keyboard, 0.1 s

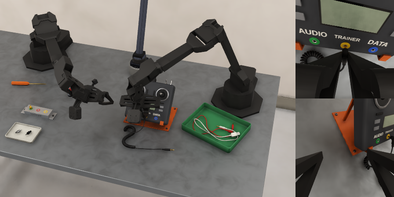R -185 1135 1348, 64 71 30, 70 -36 -62, 60. L -35 1163 1291, 14 97 20, 97 -9 -21, 7. Camera 1233, -1 64 77, 100 2 0

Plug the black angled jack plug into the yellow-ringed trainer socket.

L> f2 w1 x5
